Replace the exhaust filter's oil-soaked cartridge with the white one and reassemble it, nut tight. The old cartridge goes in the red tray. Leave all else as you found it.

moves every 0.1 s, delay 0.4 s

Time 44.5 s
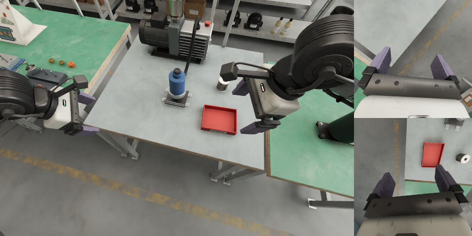C562 R541576297476597506498493600094e618555253 L436596306540589523528512405094e354590258

hold
L506500505500501501500e509509512
L516500514500503501500e520517527
L526500522500507503500e531519541
L531500526500512506500e539514548
L533499528500515508500e539505548
L532499527500516508500e534490543
L531500527500516508500e530482538
L531500527500515508500e529480534
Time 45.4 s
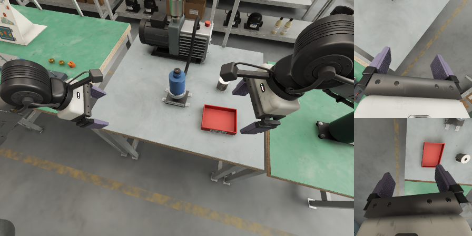C562 R541576297477597506498493600094e618555253 L445596313539590520520513403094e362596269

L532500527500516508500e530476532
L532500527500516507500e531476529
L531500527500516507500e534477527
L531500527500516508500e538480525
L531499528500516508500e540478523
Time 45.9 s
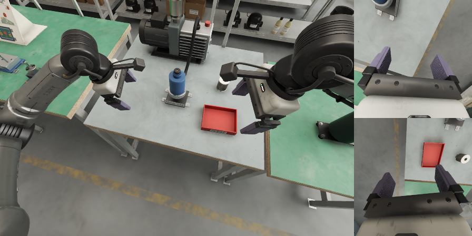C562 R541576297477597506498493600094e618555253 L463596328528596509488513402094e382591292

L532500528500516507500e541479520
L531500528500515507500e541476517
L531500528501515507500e543478514
L531500528501515507500e546483511
L531500527500514506500
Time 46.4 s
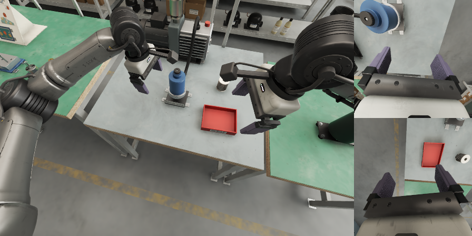C562 R541576297477597506498493600094e618555253 L480596343514599502456508410094e402579307

L526500523500509504500
L519501517500504502500
L511501510
L504501504
L501501501
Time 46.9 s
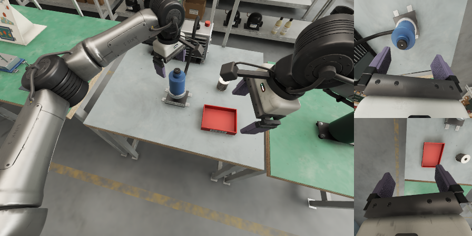C562 R541575297477597506498493600094e618555253 L497595358501600500433500426094e427567314

L500501500
L500501500500501500460
L500505500500504500460
L500513500500510500460
L500519500500514500460
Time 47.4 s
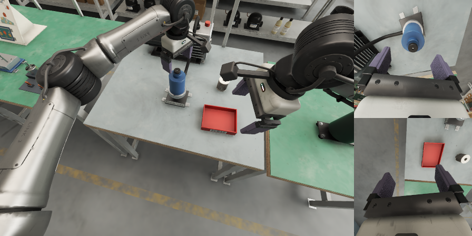C562 R541576297476597506498493600094e618555253 L501596362500600500432500427094e437565314

L500520499500516500462
L500517500500515500500
L500515500500511500474
L500510500500516500500
L500503500500528499500
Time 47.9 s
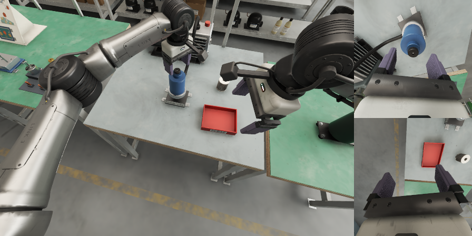C562 R541576297476597506498493600094e618555253 L501602362500600500421500439066e436568314

L500500500500540499500
L500499500500548500500
L500500500500553500500
L500500500500554500500
L500500500500546500500
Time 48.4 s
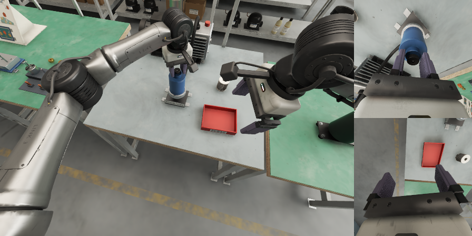C562 R541576297476597506498493600094e618555253 L501607362500600500403500476036e435571314

L500500500500534500500
L500500500500521500500
hold
hold
L500500500500500500464
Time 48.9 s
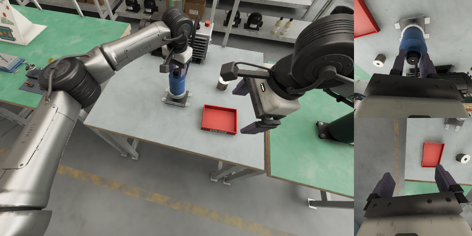C562 R541576297476597506498493600094e618555253 L501607362500600500421500562036e435569314

hold
hold
hold
hold
hold
hold
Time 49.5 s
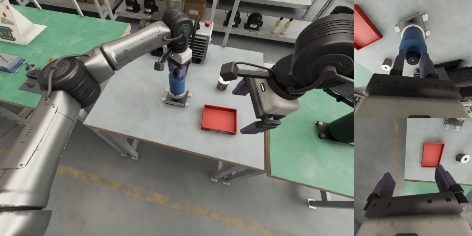C562 R541576297476597506498493600094e618555253 L501607362500600500430500571034e435569314

hold
L500500500500490500500
L500500500500478500500
L500500500500465500500
L500500500500455500500
L500500500500450500500
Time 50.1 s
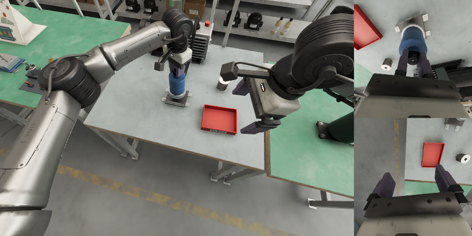C562 R541576297476597506498493600094e618555253 L501607362500600500429500570024e435569314

L500500500500449500500
L500500500500449500500
L500500500500449500500e500506499
L500500500500449500500
L500500500500449500500
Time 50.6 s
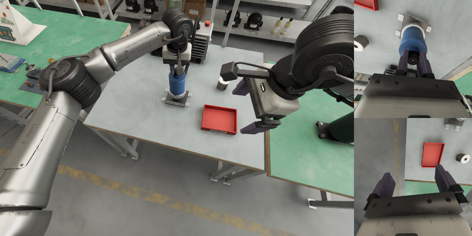C562 R541576297476597506498493600094e618555253 L501607362500600500400500500023e435569314

L500500500500449500500
L500500500500449500500
L500500500500449500500
L500500500500449500500
L500500500500449500500
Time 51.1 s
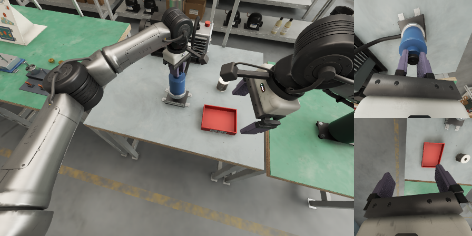C562 R541576297476597506498493600094e618555253 L501607362500600500443500418023e435572314

L500500500500449500500
L500500500500449500500
L500500500500449500500e503508499
L500500500500449500500
L500500500500449500500
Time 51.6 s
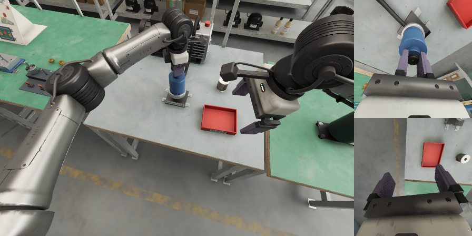C562 R541576297476597506498493600094e618555253 L501607362500600500536500407023e436573314

L500500500500449500500
L500500500500449500500
L500500500500449500500
L500500500500449500500e500500500
L500500500500449500500
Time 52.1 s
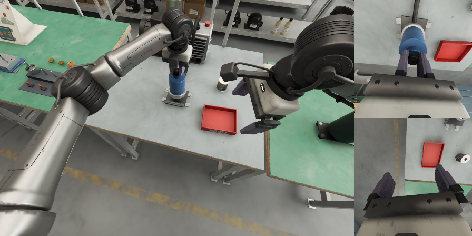C562 R541576297476597506498493600094e618555253 L501607362500600500597500477023e437576313

L500500500500449500500e499498500
L500500500500449500500
L500500500500449500500
L500500500500449500500
L500500500500451500511
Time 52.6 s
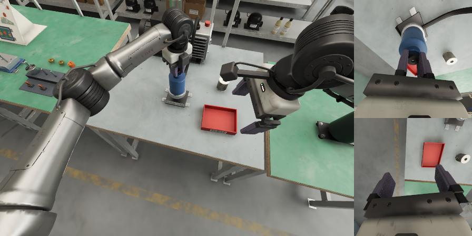C562 R541576297476597506498493600094e618555253 L501607362500600500574500567023e438577313

L500500500500461500500
L500500500500473500500
L500500500500486500500
hold
L500500500500499500500
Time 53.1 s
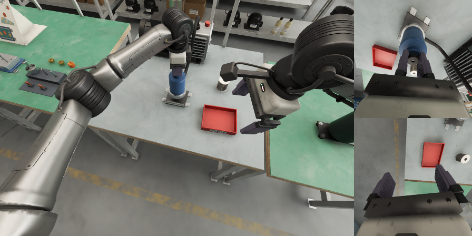C562 R541576297476597506498493600094e618555253 L501607362500600500489500599023e438579313

hold
hold
hold
L500500500500516500500
L500500500500533500500
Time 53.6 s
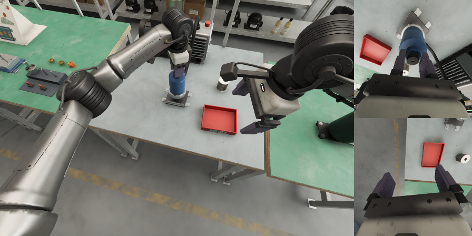C562 R541576297476597506498493600094e618555253 L501607362500600500471500596034e438579313

L500500500500544500500
L500500500500550500500
L500499500500553500500
L500499500500554500500
L500500500500553500500
L500500500500553500500
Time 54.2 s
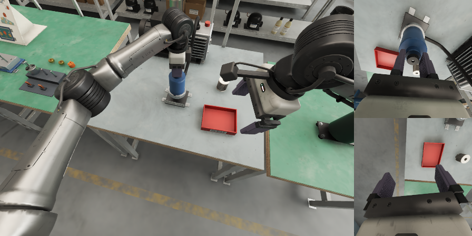C562 R541576297476597506498493600094e618555253 L501607361500600500513500599034e438578313

L500500500500554500500
L500500500500554500500
L500500500499553500500
L500500500500553500500e500501500
L500500500500553500500
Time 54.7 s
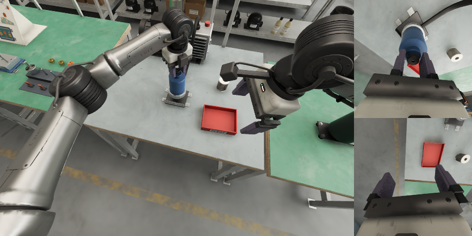C562 R541576297476597506498493600094e618555253 L501607361500600500591500541034e437575313

L500500500500553500500
L500500501500554500500
L500500500500554500500
L500500500500553500500
L500500500500553500500
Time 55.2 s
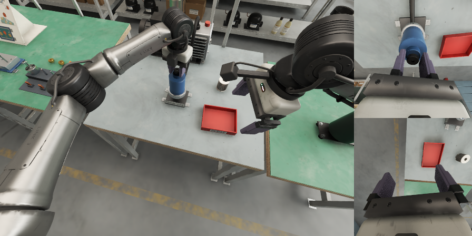C562 R541576297476597506498493600094e618555253 L501607361500600500583500444034e436574314

L500500500500553500500
L500500500500553500500
L500499500500554500500
L500500500499554500500
L500500500499553500500
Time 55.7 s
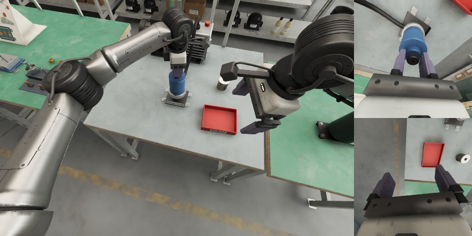C562 R541576297476597506498493600094e618555253 L501607362500600500496500400034e436571314

L500500500500554500500
L500500500500554500500
L500500500500553500500
L500500500500553500500
L500500500500551500466
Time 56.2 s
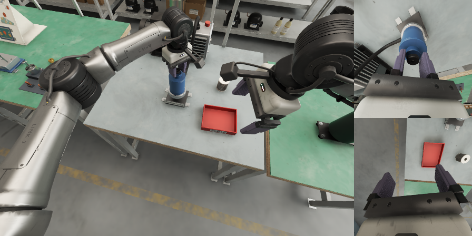C562 R541576297476597506498493600094e618555253 L501607362500600500413500451034e435569314

L500500500500541500500
L500500500500526500500
L500500500500499500500
L500500500500473500500
L500500500500457500500
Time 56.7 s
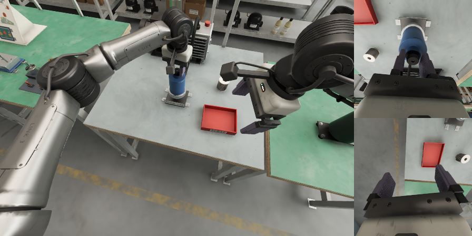C562 R541576297476597506498493600094e618555253 L501607362500600500416500554034e435568314

L500500500500450500500
L500500500500447500500
L500500500500446500500
L500500500500446500500
L500500500500447500500e502507500
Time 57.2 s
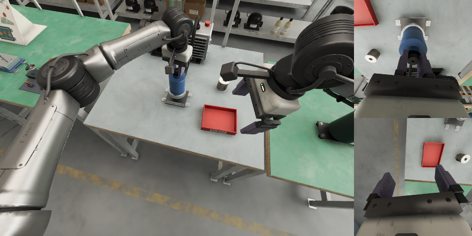C562 R541576297476597506498493600094e618555253 L501607362500600500406500533024e435568314

L500500500500446500500
L500500500500446500500
L500500500500446500500
L500500500500446500500
L500500500500447500500
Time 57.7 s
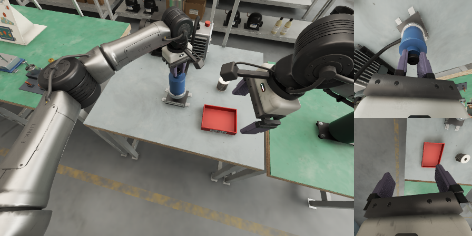C562 R541576297476597506498493600094e618555253 L501607362500600500422500437024e435570314

L500500500500447500500
L500500500500446500500
L500500500500446500500
L500500500500446500500
L500500500500446500500
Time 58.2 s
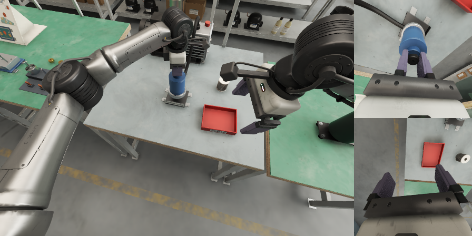C562 R541576297476597506498493600094e618555253 L501607362500600500513500401024e436572314

L500500500500446500500
L500500500500446500500
L500500500500447500500
L500500500500446500500
L500500500500446500500
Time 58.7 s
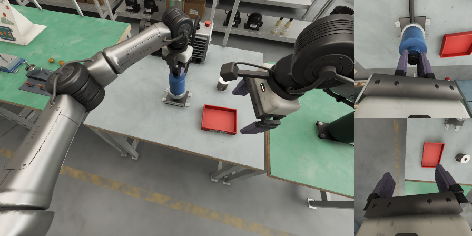C562 R541576297476597506498493600094e618555253 L501607362500600500592500460024e436573314

L500500500500446500500
L500500500500446500500e504509499
L500500500500447500500
L500500500500447500500
L500500500500448500510
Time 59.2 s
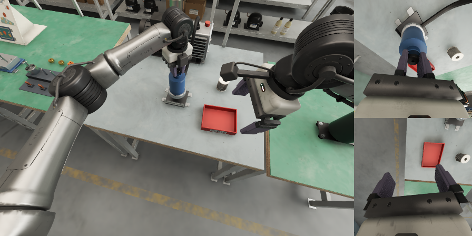C562 R541576297476597506498493600094e618555253 L501607362500600500575500566024e437576313

L500500500500459500500
L500500500500472500500
L500500500500485500500
hold
hold
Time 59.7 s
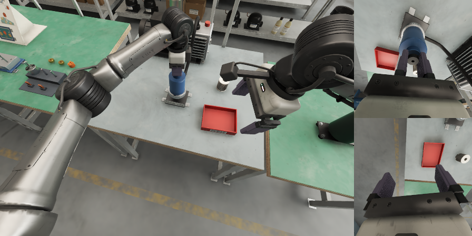C562 R541576297476597506498493600094e618555253 L501607362500600500494500600024e438579313

hold
hold
L500500500500516500500
L500500500500533500500
L500500500500544500500
L500500500500550500500
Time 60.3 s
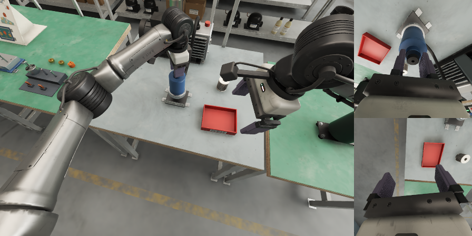C562 R541576297476597506498493600094e618555253 L501607362500600500468500595034e439580313

L500500500500553500500
L500499500500554500500
L500500500500554500500
L500500500500553500500
L500500500500553500500
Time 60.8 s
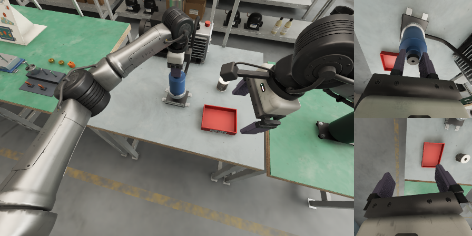C562 R541576297476597506498493600094e618555253 L501607361500600500529500596034e438578313

L500499500500554500500
L500500500500554500500
L500500500500554500500
L500500500500553500500
L500499500500553500500
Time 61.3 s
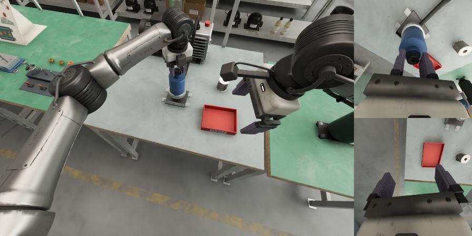C562 R541576297476597506498493600094e618555253 L501607361500600500597500525034e437574313

L500500500500554500500
L499500501500554500500
L499500500499554500500
L500500500499554500500
L501500500500554500500
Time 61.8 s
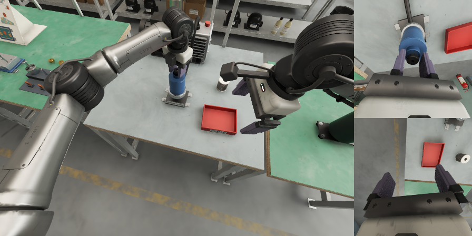C562 R541576297476597506498493600094e618555253 L501607361500600500571501430034e436572314

L501500500500553500500
L500500500500553500500
L500500500500554500500
L500500500500554500500
L500500500500554500500
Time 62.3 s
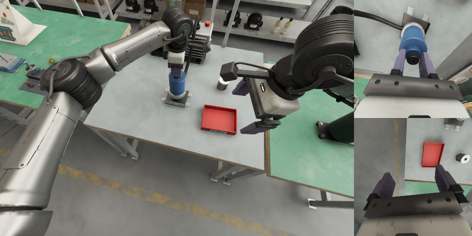C562 R541576297476597506498493600094e618555253 L501607362500600500477500403034e435570314

L500500500500554500500
L500500500500553500500
L500500500500553500500
L500500500500551500466
L500500500500541500500
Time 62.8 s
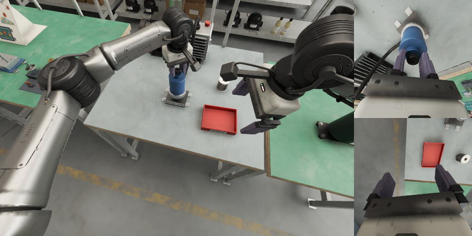C562 R541576297476597506498493600094e618555253 L501607362500600500405500469034e435568314

L500500500500526500500
L500500500499499500500
L500500500499474500500
L500500500500457500500e501506500
L500500500500449500500
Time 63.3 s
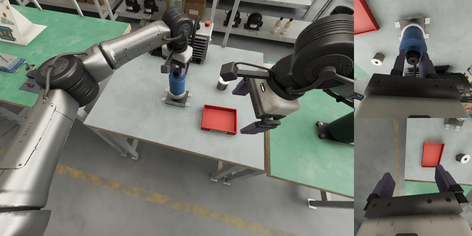C562 R541576297476597506498493600094e618555253 L501607362500600500419500559034e435567314

L500500500500447500500
L500500500500446500500
L500500500500446500500
L500500500500447500500
L500500500500446500500
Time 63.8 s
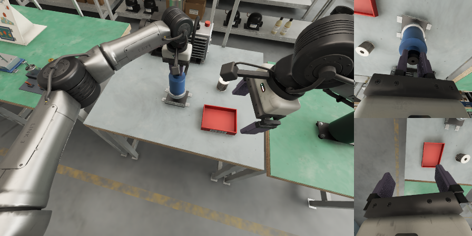C562 R541576297476597506498493600094e618555253 L501607362500600500400500503025e435569314

L500500500500446500500
L500500500500446500500
L500500500500446500500
L500500500500446500500
L500500500500447500500
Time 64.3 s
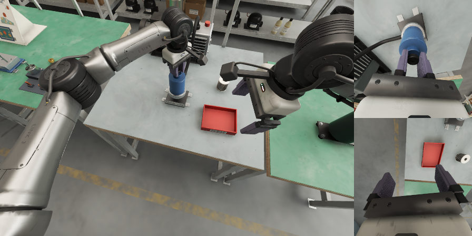C562 R541576297476597506498493600094e618555253 L501607362500600500437500422025e435570314

L500500500500447500500
L500500500500446500500
L500500500500446500500
L500500500500446500500
L500500500500446500500e502507499
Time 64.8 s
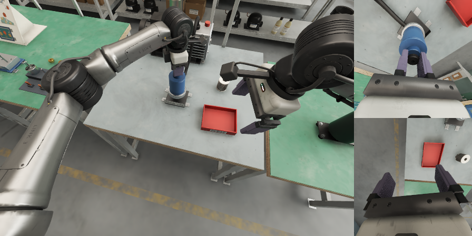C562 R541576297476597506498493600094e618555253 L501607362500600500533500406025e435571314

L500500500500446500500
L500500500500446500500
L500500500500447500500
L500500500500446500500
L500500500500446500500
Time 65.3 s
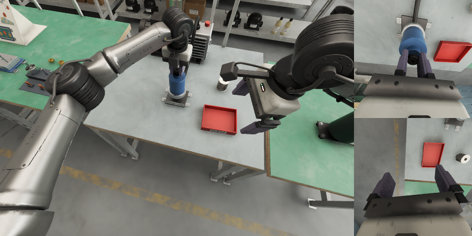C562 R541576297476597506498493600094e618555253 L501607362500600500598500480025e436573314

L500500500500446500500
L500500500500446500500
L500500500500446500500
L500500500500448500510
L500500500500459500500
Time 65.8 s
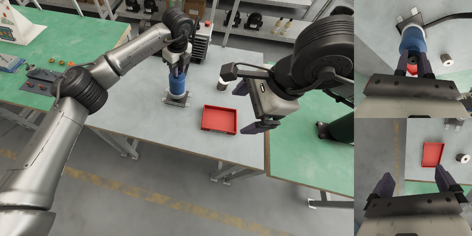C562 R541576297476597506498493600094e618555253 L501607362500600500568500573025e437576313

L500500500500472500500
L500500500500485500500
hold
hold
hold
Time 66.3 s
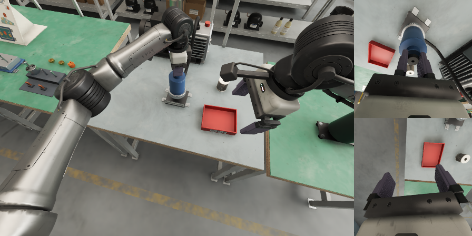C562 R541576297476597506498493600094e618555253 L501607362500600500480500598025e438578313

hold
L500500500500516500500
L500500500500533500500
L500500500500544500500
L500499500500551500500
L500499500500553500500
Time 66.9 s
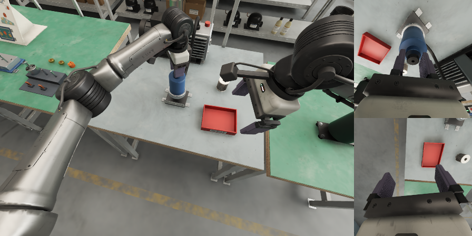C562 R541576297476597506498493600094e618555253 L501607362500600500468500595035e438579313

L500500500500554500500
L500500500500554500500
L500500500500554499500
L500500500500554500500
L500500500500553500500e500500500
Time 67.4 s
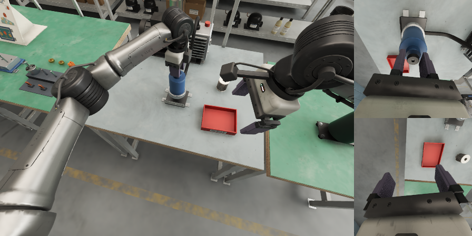C562 R541576297476597506498493600094e618555253 L501607362500600500548500588035e437576313

L500500500500554500500
L500501500500554500500
L500500500500554500500
L500500500500553500500
L500499500500553500500
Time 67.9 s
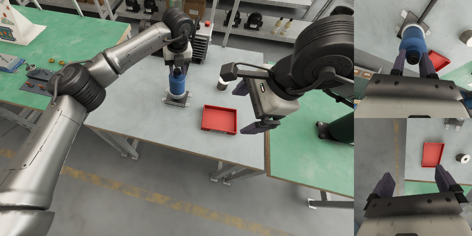C562 R541576297476597506498493600094e618555253 L501607362500600500600500505035e436574314

L500500500500554500500
L500500500500554500500
L500500500500554500500
L500500500500554500500
L500499501500554500500
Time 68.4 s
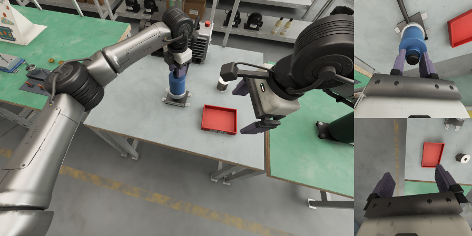C562 R541576297476597506498493600094e618555253 L501607361500600500556500417035e436572314

L500500500500554500500
L500500500499554500500
L500500500499553500500
L500500500500554500500
L500500500500554500500
